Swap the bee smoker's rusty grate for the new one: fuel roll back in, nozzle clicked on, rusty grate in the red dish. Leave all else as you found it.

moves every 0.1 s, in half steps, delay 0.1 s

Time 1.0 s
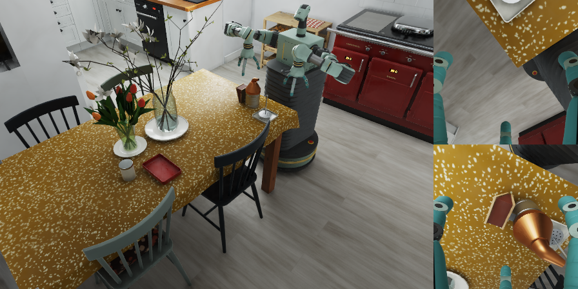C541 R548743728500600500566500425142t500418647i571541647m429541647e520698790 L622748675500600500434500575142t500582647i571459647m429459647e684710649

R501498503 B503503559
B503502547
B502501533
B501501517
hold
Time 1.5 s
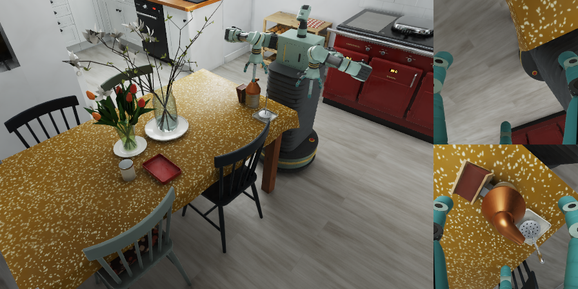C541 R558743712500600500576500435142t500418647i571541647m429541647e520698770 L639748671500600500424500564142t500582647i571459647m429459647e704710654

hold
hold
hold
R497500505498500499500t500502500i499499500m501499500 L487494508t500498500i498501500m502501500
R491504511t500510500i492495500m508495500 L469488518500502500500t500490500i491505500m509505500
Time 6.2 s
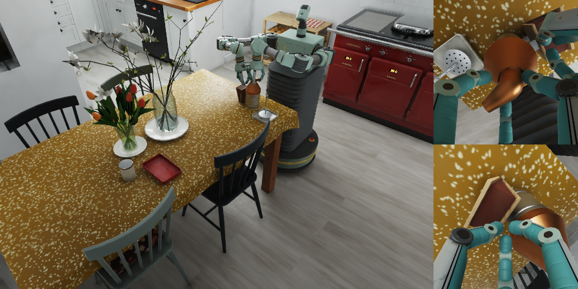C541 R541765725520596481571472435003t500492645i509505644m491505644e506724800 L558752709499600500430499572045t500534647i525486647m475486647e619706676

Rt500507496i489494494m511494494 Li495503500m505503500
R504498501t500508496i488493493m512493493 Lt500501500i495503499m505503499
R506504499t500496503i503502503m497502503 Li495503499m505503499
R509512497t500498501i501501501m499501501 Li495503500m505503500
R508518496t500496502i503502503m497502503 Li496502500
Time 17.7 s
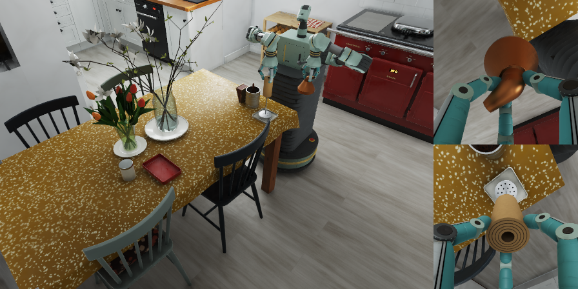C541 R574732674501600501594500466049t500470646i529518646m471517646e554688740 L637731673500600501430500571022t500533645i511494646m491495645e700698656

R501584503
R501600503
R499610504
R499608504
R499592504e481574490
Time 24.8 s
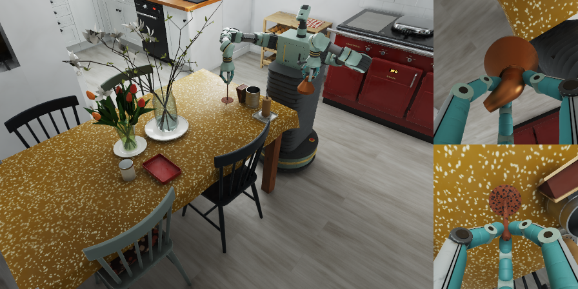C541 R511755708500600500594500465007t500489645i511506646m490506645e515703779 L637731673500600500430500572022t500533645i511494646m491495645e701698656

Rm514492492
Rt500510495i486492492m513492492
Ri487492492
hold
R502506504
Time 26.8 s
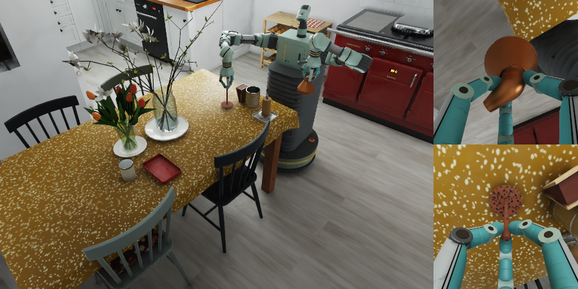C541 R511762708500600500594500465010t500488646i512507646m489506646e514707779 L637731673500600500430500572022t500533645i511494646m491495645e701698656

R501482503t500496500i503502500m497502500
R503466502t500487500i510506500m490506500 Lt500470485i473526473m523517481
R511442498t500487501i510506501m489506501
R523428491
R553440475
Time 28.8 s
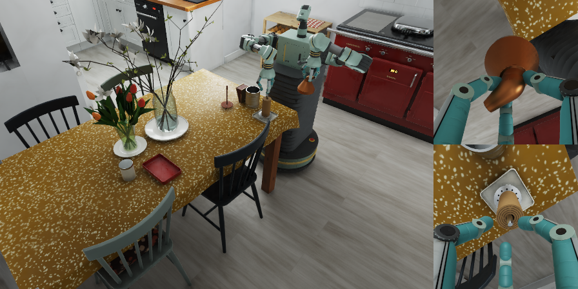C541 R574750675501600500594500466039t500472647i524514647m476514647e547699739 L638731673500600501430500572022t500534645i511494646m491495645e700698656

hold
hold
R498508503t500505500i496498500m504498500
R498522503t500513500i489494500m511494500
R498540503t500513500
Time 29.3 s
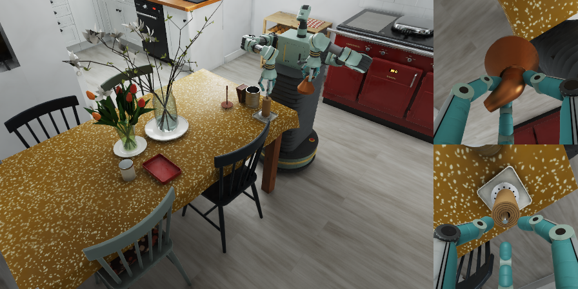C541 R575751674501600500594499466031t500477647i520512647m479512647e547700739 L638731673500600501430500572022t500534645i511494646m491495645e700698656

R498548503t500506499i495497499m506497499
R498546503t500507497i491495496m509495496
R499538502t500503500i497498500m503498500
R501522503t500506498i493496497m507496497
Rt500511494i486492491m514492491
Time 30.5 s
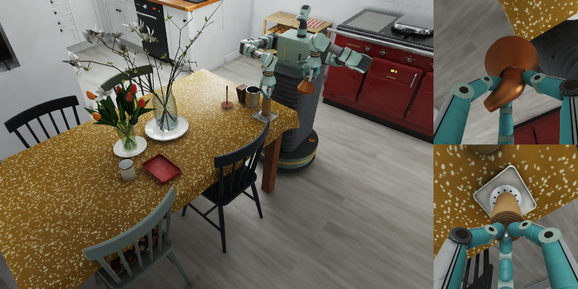C541 R574760674501600500594499466006t500490644i510506644m490506644e545706739 L637731673500600501430500571022t500534645i511494646m491495645e700698656

R501418503
R501400506
R498394511
R487396530
R474404555
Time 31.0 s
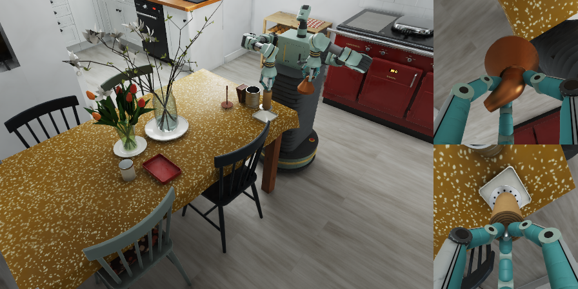C541 R574742675501600500594500466006t500490644i510506644m490506644e549692741 L638731673500600501430500572022t500534645i511494646m491495645e700698656

R461420582 Li474526473m522517483
R451440600e433470576
R446462611
R444482614
R446492611
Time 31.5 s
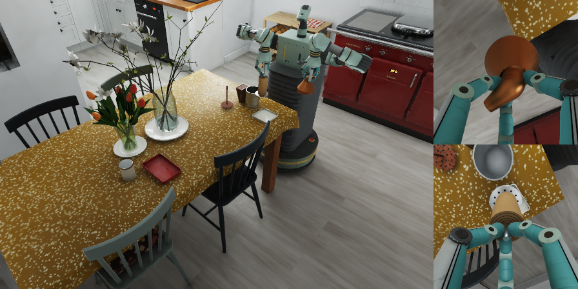C541 R565728693501600499594499466006t500490644i510506644m490506644e535685758 L637731673500600501430500572022t500534645i511495646m491495646e700698656

R450496601
R463498578
R474498555
R487498530
hold
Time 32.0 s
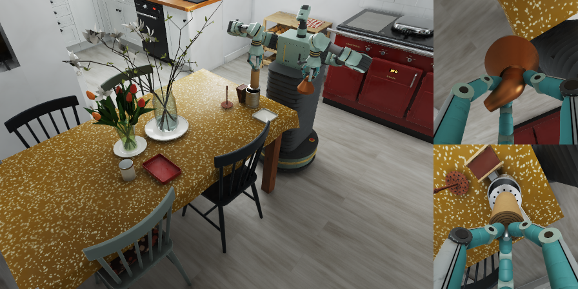C541 R556728711501600500594499466006t500490644i510506644m490506644e525686772 L637731673500600500430500571022t500534645i511495646m491495646e701698656

hold
hold
hold
R499510504
R498522503
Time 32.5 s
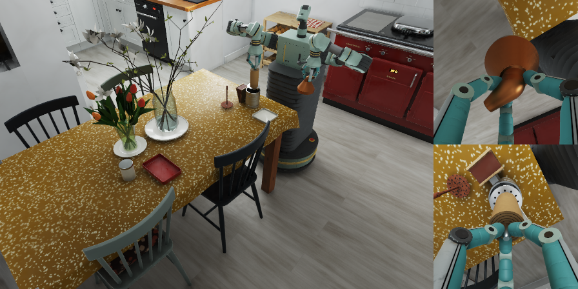C541 R556728711501600500594499466006t500490644i510506644m490506644e525686772 L637731673500600501430500571022t500534645i511495646m491495646e701698656

R498536503
R499538502
R501540503
R501542503
R501556503
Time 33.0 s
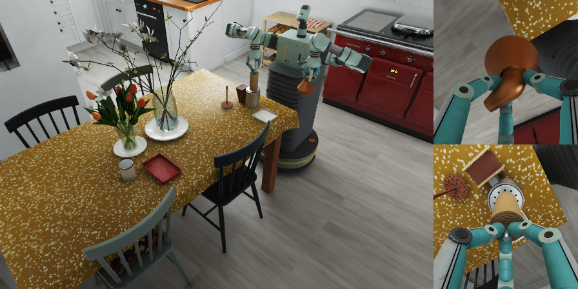C541 R556736711501600500594499466006t500490644i510506644m490506644e522692772 L637731673500600501430500572022t500534645i511495646m491495646e701698656

R501572503
R501584503i479487484m521490485
R499586504
R499574504
R499558504 Lm521517484
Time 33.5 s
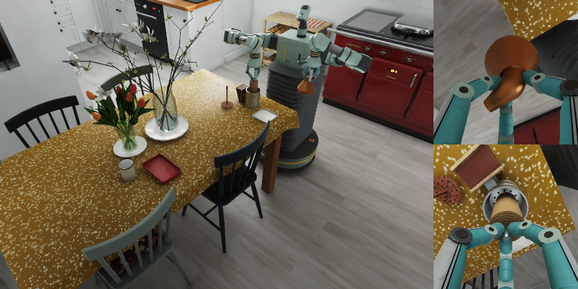C541 R556753711501600500594499466006t500490644i510506644m490506644e518704771 L637731673500600501430500572022t500534645i511495646m491495646e701698656

R501540503
R501528503
R501516503
hold
R501500503
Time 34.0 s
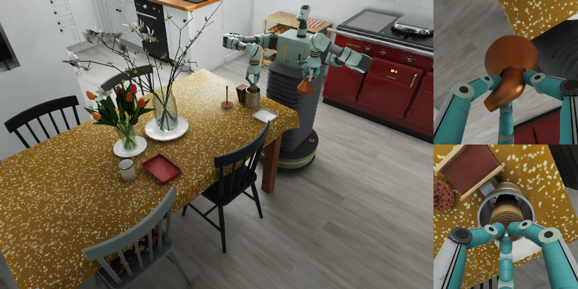C541 R555761711501600500594499466006t500490644i510506644m490506644e517708770 L637731673500600500430500572022t500534645i512495646m491496646e701698656

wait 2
R501498503502500501500t500508496i489493493m511495494
Rt500500501i499500500m501500500
R501496503t500499500i501501500m499501500
R501494503t500498500i502501500m498501500
R499482504t500497499i503501499m497501499
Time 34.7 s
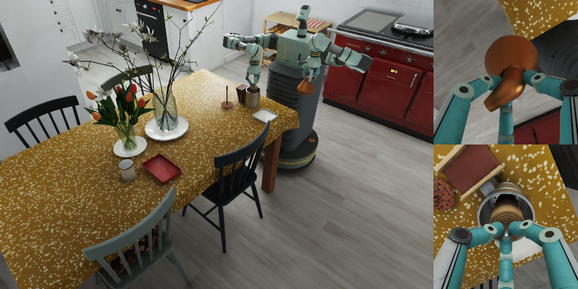C541 R556761711500600501594500466010t500488645i512507645m489507645e518708770 L638731673500600501430500571022t500534645i512495646m491496646e701698656

R498464503t500490500i508504500m492504500
R484440502t500487501i510506501m489506501
R462430499t500489501i509505502m491505502 L499496504
R423446497t500494501m494504502 L489498509
R389474494t500497501i503502501 L473498516
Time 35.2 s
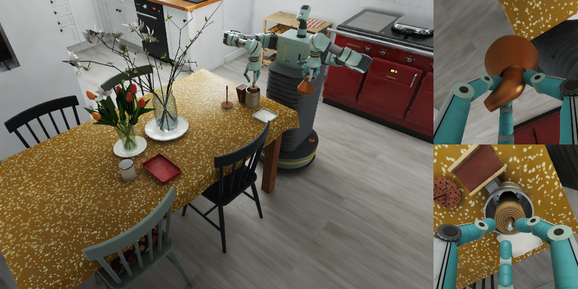C541 R552751711500600501594500466035t500474646i522512646m478513646e518700773 L637731673500600500430500571022t500534645i512495646m491496646e700698656

R366498493 L445498526502500501500
R359504493 L419498535503500502500
R359506493499496502500 L399498544504500505500
R366504493499488502500 L389500549506500506500
R396502494499470502500 L384500553506500506500
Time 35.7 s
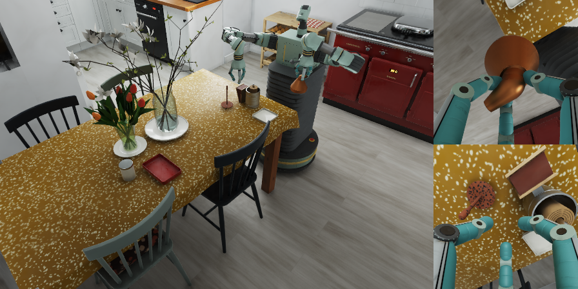C541 R523751709501600501594500467039t500472647i524514646m476514646e516700778 L623731679499600502430497571022t500534645i512495646m491496646e682697654

R430500497499454502500 L381500553506500506500e372510505
R467498500499442502500 L381500553506500506500e372512512
R487498501499438502500 L384498553506500506500
R499498502499436502500 L385498551506500506500
R502498501499436502500 L385500551506500506500
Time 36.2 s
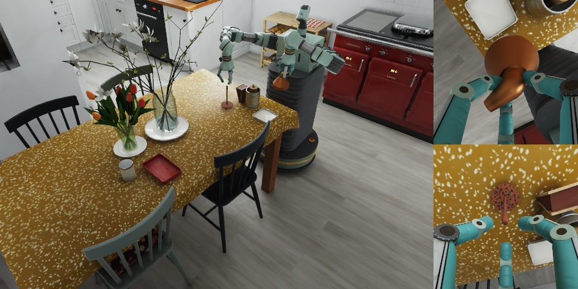C541 R511751708500600500600500503039t500472647i524514646m476514646e516699778 L597732690495600507430492571022t500534645i512495646m491496646e656698658

R502498501500436500500 L382500552506500506500
R502498501500436500500 L383500550506500506500
R502498501500438500500 L390500547506500506500i474526473m520517484
R503498502497444501500 L402500543506500506500e415510545
R503496502498456499500 L425500534e431510539
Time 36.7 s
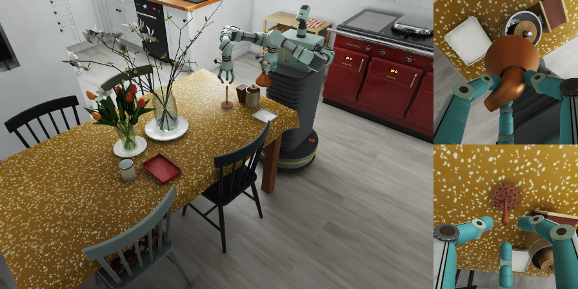C541 R510752708500600500588500548039t500472647i524514646m476514646e517697779 L571733701492599511431486571022t500534645i512495646m491496646e634698667

R503496502500470500500 L450498525502500504500
R502496501500484500500 L475496512
L492496504
hold
R504498501
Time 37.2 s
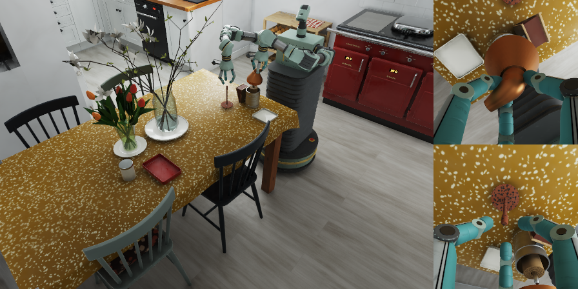C541 R510751708500600500577500563039t500472647i524514646m476514646e517697779 L562733705490599512431484571022t500534645i512495646m491496646e628699671

hold
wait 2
R504496501 L506496499
R506496499 L508496498
hold
hold
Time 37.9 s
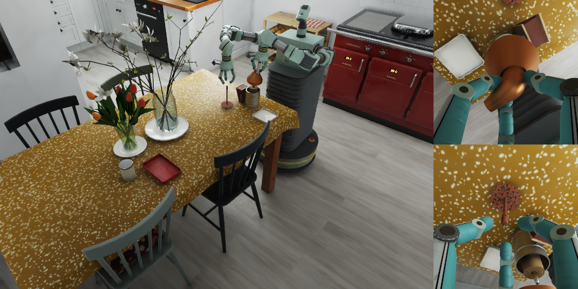C541 R511751708500600500578500563039t500472647i524514646m476514646e517697779 L562733705490599512431484571022t500534645i512495646m491496646e628699671

hold
hold
R504508501t500508500i494496500m506496500 L502510501
R506520499t500512500i490494500m510494500 L502526501
R504538498t500512500i490494500m510494500 L503546502
R502546497t500502499i498499499m502498499 L502560501499500502500
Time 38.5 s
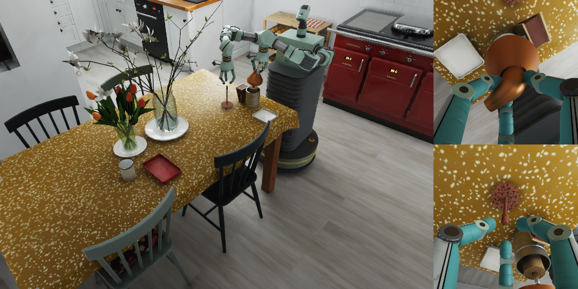C541 R511754708500600500578500563024t500481647i517510647m483510647e516699778 L562735705490599512431484571022t500534645i512495646m491496646e628702670

R503544499t500507497i492495496m508495496 L503564502
R504536501t500503500i497498500m503498500 L502558501
Ri498499501 L503544502
R503508502t500498501i502501501m499501501 L503530502
Rt500507496i491495494m509495494 L502516504
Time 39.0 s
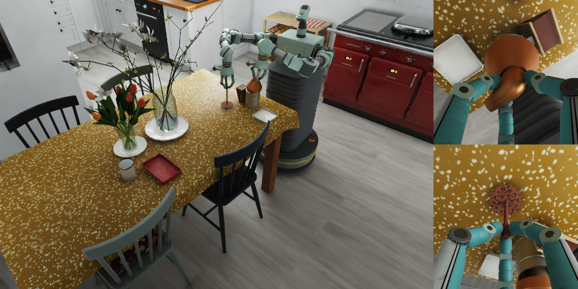C541 R511762707500600500578500563012t500487646i512507646m488507646e515703778 L562748705489599512431484571022t500534645i512495646m491496646e628710667

Rt500517491i480488487m520488487 L499504504
Rt500520489i476487484m524487483 L496498507
Rm523487484 L496496507498500499500
Ri478487484 L493498510493500496500
L491502513488500490500m519517484
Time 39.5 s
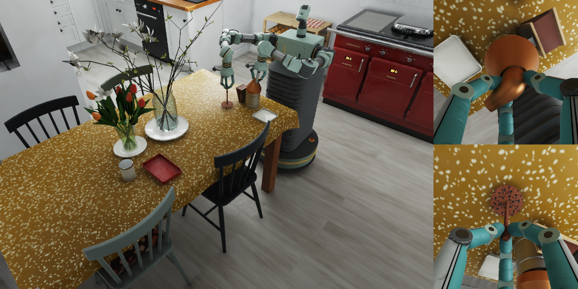C541 R511762707500600500578500563006t500489645i510506644m490506645e515703779 L561750706490599511431485571022t500534645i512495646m491496646e627710669

Ri478487485 L489506517484500485500
L489508517483500482500
Rt500517490i479488485m521487485 L493508510487500487500
L498508506
Rt500516491i480488486m520488486 L504510501
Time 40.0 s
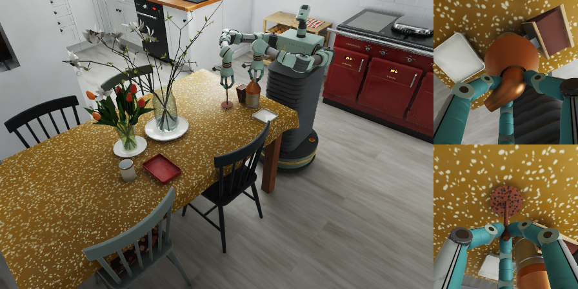C541 R511762708500600499578500563006t500489645i510506645m490505645e515703779 L559752709500600501430500572022t500534645i512495646m491496646e620705676

L504514501
L504522501
L503528499500500500500e496532495
Ri481489487m519489487 L503532499t500470488i467517472m531516472
L503534499
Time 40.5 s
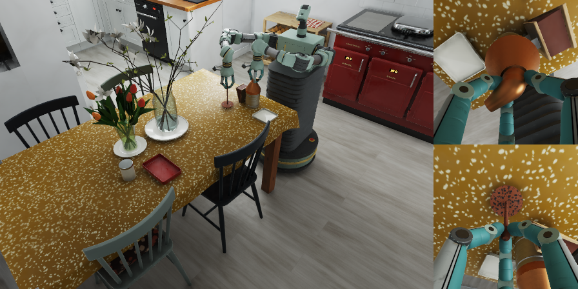C541 R511762708500600499578500563006t500489645i510506645m490505645e515704778 L559752709499600500430499571022t500535645i512496645m491497645e620707675

Rt500515492 L502534501
Rm519489488 L503532499
Ri482489488 L503524499
Rm518490488 L503514499
L504504501
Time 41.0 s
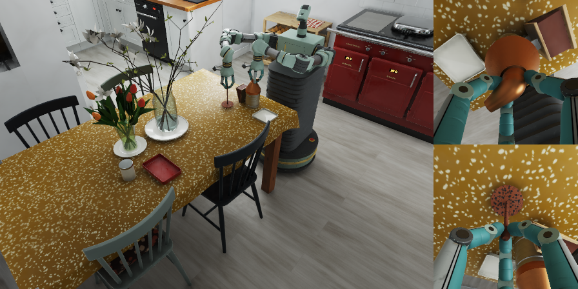C541 R511762708500600499578500563007t500489646i510505645m490505645e515704778 L559752709499600500430499572022t500535645i512495645m491496645e620707675

Rt500514492i483491489m517490489 L504496501
Rt500513493i484491490m516491490 L504494501
L504494501
hold
hold
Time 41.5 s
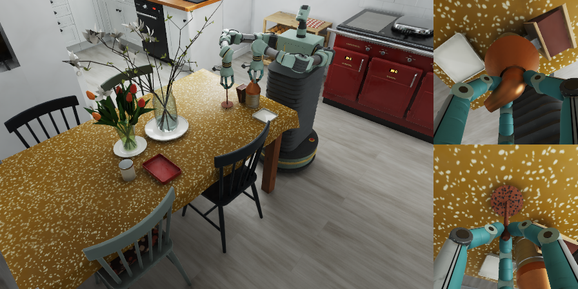C541 R511762708500600500578500563007t500489646i510506645m490505645e515703778 L559752709500600500430500572022t500534645i511495645m491495645e620706675

R504484501 L504496501t500485495i482510488m517510488
R504470501i485491490m515491490 Lt500501500i500501500m500501500
R504446501i485491491 Lt500502500i501499500m499499500
R504430501m515491491 L504492501t500502500i502499500m498499500
R503414499t500512494 L504480501t500503500i503498500m497498500
R503406499 L504464501t500508501i510493500m489494500
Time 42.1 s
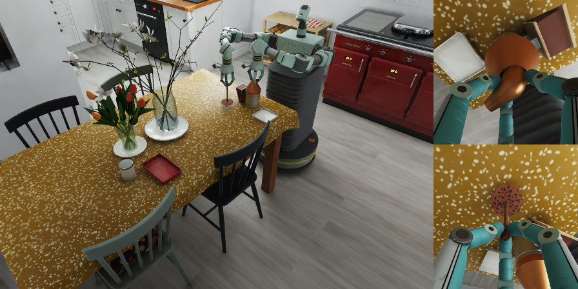C541 R511753707500600499578500563007t500489646i510506645m490505645e517697778 L559752709500600500430500572028t500537645i514493646m488494646e620705675

R504402501 L504438501t500517501i526484499m472483499
R505400503i486492491m514492491 L504418501500498500500t500523501i535478497m462477497
R508402505502504501500t500511494i487493492m513493492 L508404498499492502500t500526500i531481499m468480499
R513402509502508501500m512493492 L517406492499478502500t500520500i522487500m477487500
R525406516502518501500t500510495i488493493m512493493 L540424479497448505500t500513500i510494501m489494501e535466487
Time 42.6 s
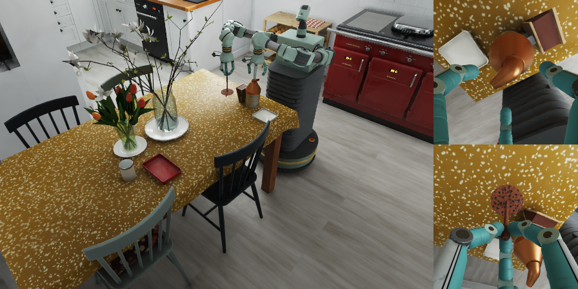C541 R511733708500600500578500562007t500489646i510506645m490505645e523685777 L560737708500600500428500570104t500566647i550471646m450471645e622693679

R536408526500528500500 L565448464496416509500t500503500
R552414541500544500500 L581468453497394512500t500498500
R564422552500556500500 L588476450497384515500t500495500
R573430560500564500500 L588476450497382515500t500494500
R574436563500566500500 L588476453499380516500t500495500
